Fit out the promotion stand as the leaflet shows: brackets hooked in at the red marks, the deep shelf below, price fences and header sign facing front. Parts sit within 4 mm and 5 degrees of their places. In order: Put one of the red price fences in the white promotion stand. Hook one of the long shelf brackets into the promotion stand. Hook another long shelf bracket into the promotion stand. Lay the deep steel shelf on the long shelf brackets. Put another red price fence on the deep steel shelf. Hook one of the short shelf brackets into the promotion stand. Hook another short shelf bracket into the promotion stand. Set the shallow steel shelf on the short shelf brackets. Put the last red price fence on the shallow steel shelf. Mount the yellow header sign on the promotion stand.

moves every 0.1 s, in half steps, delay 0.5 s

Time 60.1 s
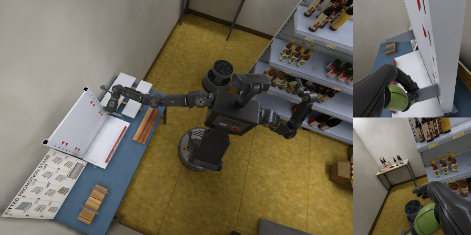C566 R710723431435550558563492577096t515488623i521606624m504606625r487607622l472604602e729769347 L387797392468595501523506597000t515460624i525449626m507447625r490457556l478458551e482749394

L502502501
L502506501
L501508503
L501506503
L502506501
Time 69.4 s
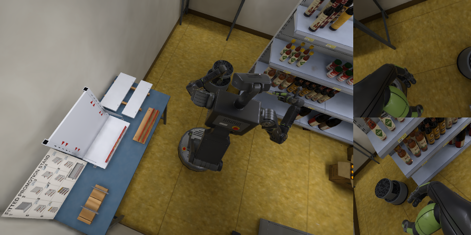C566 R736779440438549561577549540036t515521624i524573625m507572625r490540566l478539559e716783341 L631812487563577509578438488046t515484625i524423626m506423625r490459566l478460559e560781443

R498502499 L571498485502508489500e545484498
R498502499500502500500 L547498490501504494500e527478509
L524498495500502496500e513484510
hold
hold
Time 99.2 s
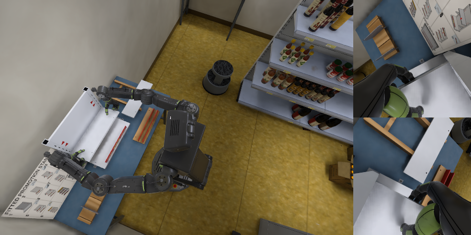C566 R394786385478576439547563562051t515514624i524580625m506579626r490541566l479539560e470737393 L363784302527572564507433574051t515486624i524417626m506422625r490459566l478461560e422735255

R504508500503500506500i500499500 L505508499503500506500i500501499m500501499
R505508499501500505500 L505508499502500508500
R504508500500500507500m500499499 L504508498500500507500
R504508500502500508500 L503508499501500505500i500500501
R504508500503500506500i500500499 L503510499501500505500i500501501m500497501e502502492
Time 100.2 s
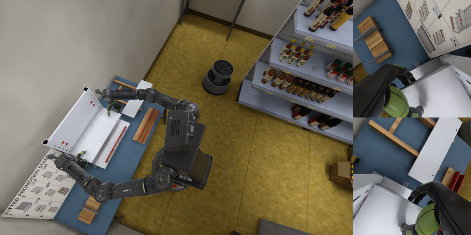C566 R395793386470576443540565565049t515514624i524577625m506579625r490541566l479539560e476746401 L363792301519572567514431571050t515486624i524420625m506422625r490459566l478461560e424741245

R509506512t499504500e505500507 L498504487501500503500
R510504515t499505500e504494509 L496502486
R507498511t500502500
hold
hold
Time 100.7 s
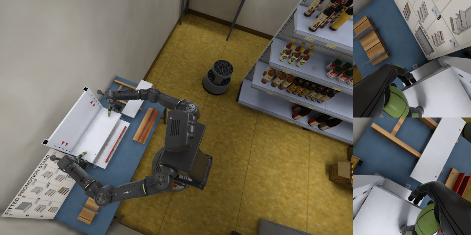C566 R395795386466575444536566566053t515510624i524579625m506579625r490541566l479539560e478749403 L363794300516572568518430569050t515486624i524421626m506420625r490459566l478461560e425742242

hold
Rt500502500
hold
R503498502t500503500
R505500503 L505496503
hold
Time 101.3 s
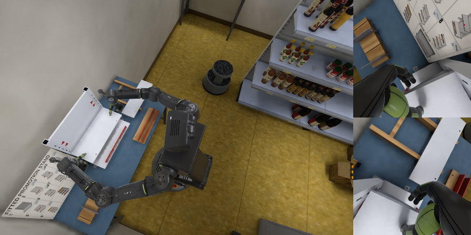C566 R396796389466576444537566566051t515513625i524579625m506579625r490541566l479539560e480748405 L362795298515572568518430569050t515486624i524421626m506420625r490459566l478461560e425742241

L505496503
L503498502
hold
R503496502 L502492501
R502490504t501504499 L500480500
R501482505 L497464498
R499476506t500502499 L492450498
R499470506t500498500 L498436499499504502500t500490500i500510500m500510500
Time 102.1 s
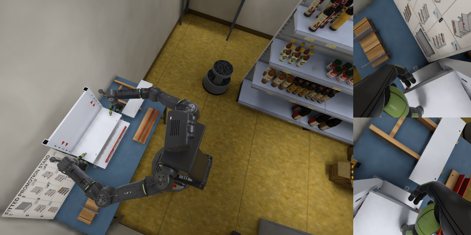C566 R396796389466575444537566566051t515513625i524579625m506579625r490541566l479539560e480748405 L362794299515572568518430569050t515486624i524421626m506420625r490459566l478461560e425742241

R500462507 L522430506500510504500t500488500i500512500m500512500
R502452508 L549438515501516510500t500488500i500513500m500512500
R506444510502498501500 L576466528504526514500t500494500i500506500m500506500e515498451
R518446513502494501500 L592492537504532516500t500497500i500504500m500505500
R540460519504488500500 L595506543504534516500i500502499m500502499
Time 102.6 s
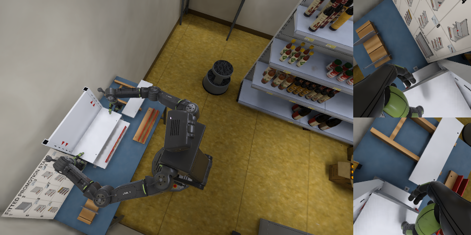C566 R396791390466576444537565566047t515517624i524579625m506579625r490541566l479539560e479746405 L361785299515572568519430569046t515484625i524423626m506422626r490459566l478461560e424738241

R559480522504482500500 L591512550504532516500t501489497i499507498m500506498r500500499l501500499
R566492522504478500500 L588516556505534515500t500497499i500502499m500502499r500501500l501500500
R567498520504478500500 L585520556505534512500t501490497i499504499m500505499r500500499l500500499
R565502519504478500500 L579522555505534512500t500504501i501497501m500498501r500500501l500500501
R565502519504478500500 L575524557506534513500m500497501
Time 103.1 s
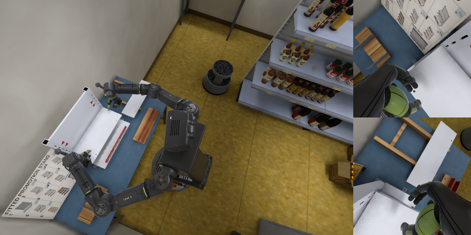C566 R398780393467576444534565568049t515515624i524579625m506579625r490541566l479539560e479741407 L378777304521572566540432562022t515473625i524435626m506435626r490459566l478461560e427737231

R566498517506478501500 L575528562506536513500e495518520
R567496516506478501500e551490539 L571528564506534513500
R567494516507478500500e558478540 L570532566505532515500
R567490516507478500500e556480535 L569536568503532518500
R565488515507476500500e555486529 L570542571501532519500
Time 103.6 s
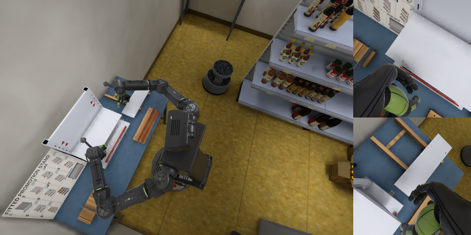C566 R417779399479579443518561577049t515515624i524579625m506579625r490541566l479539560e495745422 L402784321532573560567438540015t515468623i524438625m506438625r490460566l479461560e429744229

R565486515506476501500 L569542572500530521500
R565484512506478501500 L567544571500528523500
R566482510506478501500 L567546569499526525500
R566480510508478502500 L566548570499526525500
R566480510509478501500 L566548570497526526500
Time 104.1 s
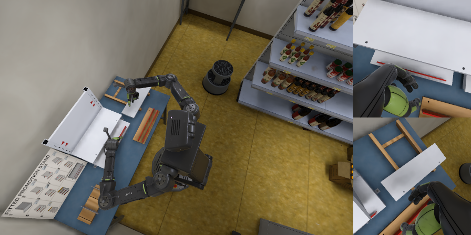C566 R435778403490583446501555584049t515515624i524579625m506579625r490541566l479539560e510741432 L421794338539576551584448514019t515470624i524437625m506436625r490460566l479461560e427750240

R564480509509478501500 L566548570498526527500e514526587
R564478509506478501500 L566550570498524527500e521524588
R560478507506480501500 L563550571498524527500e528526588
R554480506506482501500 L560548567498522527500e534524585
R546482504506484501500 L557546561498520527500e537522579
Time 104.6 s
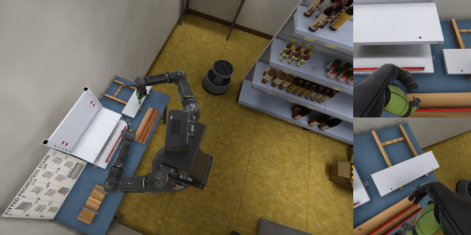C566 R453774407499587451482548586049t515515624i524579625m506579625r490541566l479539560e526738437 L438807357533585541594468491019t515470624i524437625m506436625r490460566l479461560e429759260

R537484503504486500500 L549538551499518522500
R525488501503490499500 L536528537498514515500
R515490497502494501500 L522516522499508509500
R508494498 L509506508501504505500
L502500501
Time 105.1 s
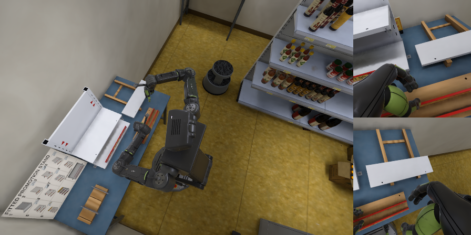C566 R468769410506590457467542584049t515515624i524579625m506579625r490541566l479539560e542733439 L455821376519592533595491470019t515470624i524437625m506436625r490460566l479461560e436765283

hold
hold
hold
hold
R500498496 L499498495
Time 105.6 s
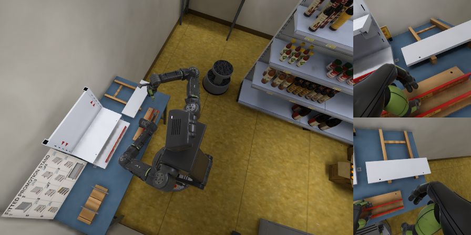C566 R472768410507591459462541583049t515515624i524579625m506579625r490541566l479539560e546732439 L459825382513594532593500463019t515470624i524437625m506436625r490460566l479461560e441768290

R499498495
hold
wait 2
L500512496
R502496497 L499526495
L497534494e509510501
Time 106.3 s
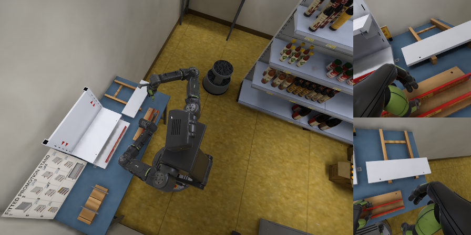C566 R472768410507591459462541583049t515515624i524579625m506579625r490541566l479539560e545732439 L459825382513594532593499463019t515470624i524437625m506436625r490460566l479461560e441768290

L498534496
L499530497
L502524497e515522497
L504512498
hold
L499498497
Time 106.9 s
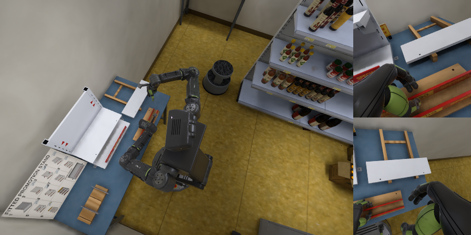C566 R472768410507591459462541583049t515515624i524579625m506579625r490541566l479539560e546732439 L459831381513594532593499463019t515470624i524437625m506436625r490460566l479461560e442770289

Lt500496500i500505500m500505500
hold
Lt500496500i499505500m500505500
Lt500497500i499505500m500505500
Lt500497500i500505500m500505500
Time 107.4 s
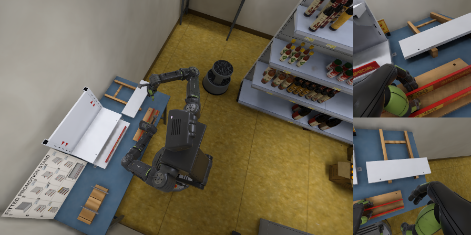C566 R472768410507591459462541583049t515515624i524579625m506579625r490541566l479539560e546732439 L459836381513594532593499463019t515470624i524437625m506436625r490460566l479461560e444773288

L501498498t499497500i500505500m500505500
Lt499497500i500505500m500505500
Lt500497499i499502499m500501499l500500499
Lt501489496i499504497m499504497r500500497l500500498
Lt502481493i498507496m499507495l501500497
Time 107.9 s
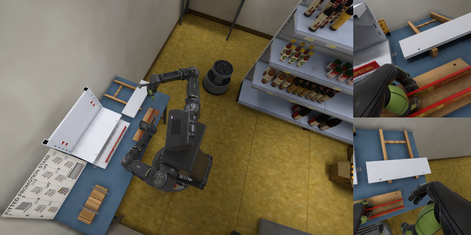C566 R472768410507591459462541583049t515515624i524579625m506579625r490541566l479539560e546732439 L459836381513594532593499463006t516465624i524445626m507444625r490460566l479461560e444773288

Lt502482493i498509496m499508496r500500497
Lm499509496r500500497l501499497
Lr500500497
Lr500500497l500500498
Lr500500497l500500498
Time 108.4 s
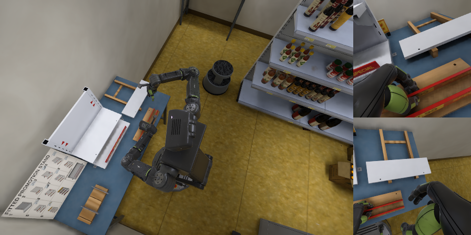C566 R472768410507591459462541583049t515515624i524579625m506579625r490541566l479539560e546732439 L459836381513594532593499463001t515463624i524446625m506446625r490460564l479461558e444773288

L501494498
L501484498r500499497l500499498
L501470498
L502456497
L499444495r499499499l500499499
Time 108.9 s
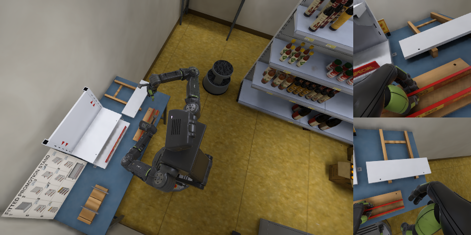C566 R472768410507591459462541583049t515515624i524579625m506579625r490541566l479539560e546732439 L459836381513594532593499463001t515462623i524446625m505446625r491460560l479460554e444773288

L484430488e472466493
L467422477e463458481
L446424462501498503500i498510496r500499499l500499499e456456461
L431434451e454456443
L423440446502500504500e457456434
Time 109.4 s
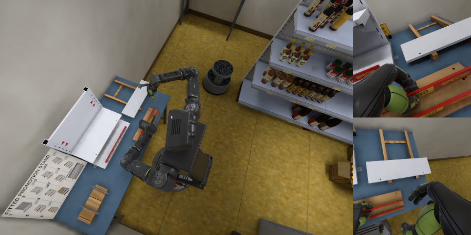C566 R472768410507591459462541583049t515515624i524579625m506579625r490541566l479539560e546732439 L459829381513594532593499463001t515462623i524446625m505446625r491459557l479459552e443771288

L423442446e463456432
L424444444501500503500e468456431
L423444446501500503500e476458430
L423444446501500503500e480454431
L423444446502500504500e484452431
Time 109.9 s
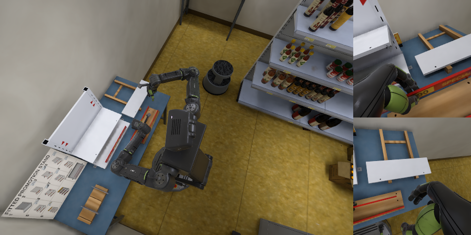C566 R472768410507591459462541583049t515515624i524579625m506579625r490541566l479539560e546732439 L446811373511594532593501464001t515462623i524447625m505446625r490458556l478458551e433761280

L424444444502500504500
L424444444501500503500
L424444444501500503500
L423444446502498504500
L426452448e505466447
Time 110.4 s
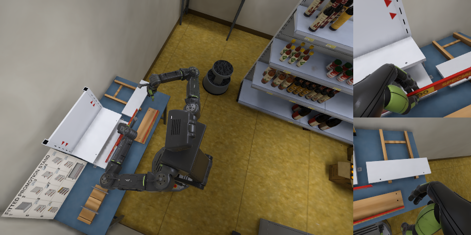C566 R472768410507591459462541583049t515515624i524579625m506579625r490541566l479539560e546732439 L422795357508594533593504464001t515462623i524447625m505446625r490458556l478458551e424747256

L433462452501500503500e506470457
L450484462e506484469
L470504476501500503500
L488510489
hold
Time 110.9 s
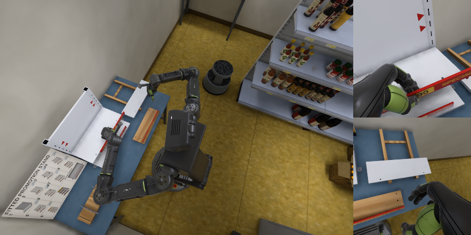C566 R472768410507591459462541583049t515515624i524579625m506579625r490541566l479539560e546732439 L402781343506594535593507465001t515462623i524447625m505446625r490458556l478458551e424737240

hold
hold
L500506496498500496500
L498512496495500493500
L496514495495500493500
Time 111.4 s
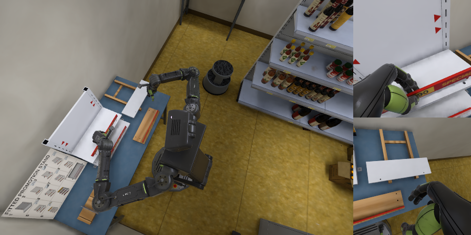C566 R472768410507591459462541583049t515515624i524579625m506579625r490541566l479539560e546732439 L394781338505594535593509465001t515462623i524447625m505446625r490458556l478458551e425735235

L498512496495500493500
hold
L501500498
hold
hold
hold
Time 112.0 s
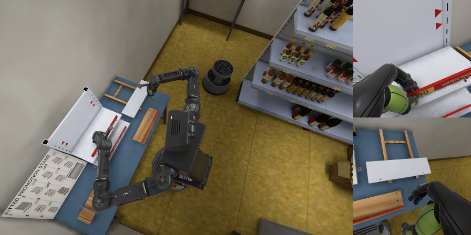C566 R472768410507591459462541583049t515515624i524579625m506579625r490541566l479539560e546732439 L393783338508594532593504465001t515462623i524447625m505446625r490458556l478458551e425735236

R501498498
hold
L501500498501500498500i497511496m500509495r500499500
L501504498
L502508497
L502510497
L502512497
L502516497
L501498498500500500500
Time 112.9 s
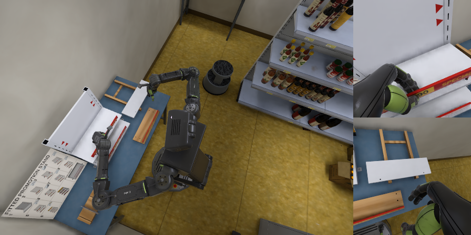C566 R472768410507591459462541583049t515515624i524579625m506579625r490541566l479539560e546732439 L393784337511594531594501465001t515462623i524447625m506446625r490457556l478458551e425736237

L502498497498500499500
hold
hold
hold
hold
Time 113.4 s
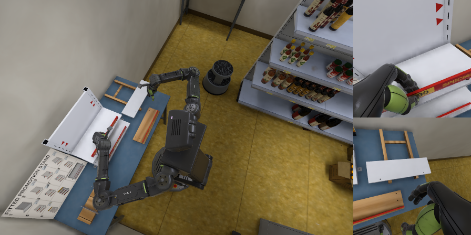C566 R472768410507591459462541583049t515515624i524579625m506579625r490541566l479539560e546732439 L393785338510594532594502465001t515463623i524448625m506447624r490457556l478458551e425737237

L502496497500498500500
L502492497
L501492498500498500500
L501496498499496502500
L501498498
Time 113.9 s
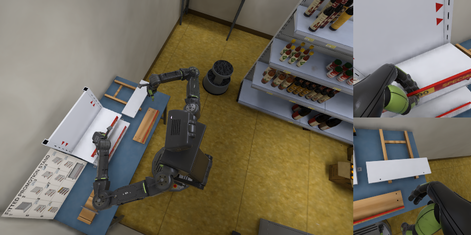C566 R472768410507591459462541583049t515515624i524579625m506579625r490541566l479539560e546732439 L393785337511594531594501465001t515463623i524448625m506447625r490457556l478458551e425736237

hold
hold
L501496498503500499500
L501494498504500500500
L499498497504500500500t503483494m499508496
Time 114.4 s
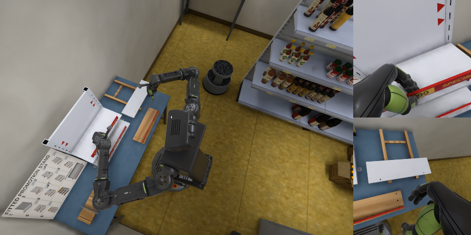C566 R472768410507591459462541583049t515515624i524579625m506579625r490541566l479539560e546732439 L393785337510595531594501467001t515463623i524448625m506447625r490457556l478458551e425736237

L501502498
L501506498
L501508498
L501510498
L502510497
